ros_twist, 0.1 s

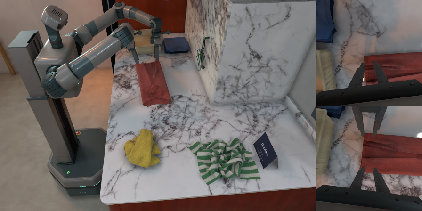R 490 263 61, 25 1 -97, 3 -100 -1, 34. L 635 291 61, 0 0 -100, 17 -99 0, 34. Base. Camera 538 -1262 959, 5 75 -66, 100 -7 -1

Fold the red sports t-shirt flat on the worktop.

right_twist: {linear: {x: -0.001, y: 0.011, z: -0.007}, angular: {x: 0.01, y: 0.01, z: 0.11}}
right_gripper: {position: 0.034}
left_twist: {linear: {x: 0.005, y: -0.008, z: -0.005}, angular: {x: -0.05, y: 0.02, z: -0.07}}
left_gripper: {position: 0.034}
cmd_vel: {linear: {x: 0.000, y: 0.000}, angular: {z: 0.00}}
